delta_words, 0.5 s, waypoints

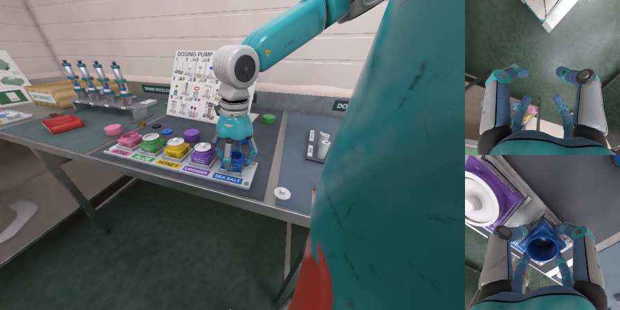R 4 242 330, -1 100 0, 95 1 -31, 48, tips 0 -31 123, 31 0 123, 0 31 123, -31 0 123. L -336 137 -115, -1 100 0, 81 1 -59, 59, tips 0 36 123, 36 0 123, 0 -36 123, -36 0 123. Base. Head -54 34. Camera 273, 0 57 82, 100 0 0

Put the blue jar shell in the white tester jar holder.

R left 3 up 24 away 4 ccw 1 open 15t500491500i507500500m500508500r493500500 L right 0 open 1t500500500i500500500m500500500r500500500 B500500500
